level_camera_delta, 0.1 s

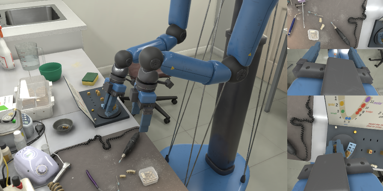R -159 657 948, -33 91 -26, -67 -3 74, 13. L -17 552 725, -17 98 -5, -27 0 96, 94. Base. Camera 716, 0 53 85, 100 1 0

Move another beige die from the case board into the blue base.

R502507502500500499495 L500500500500500500500 B500500500
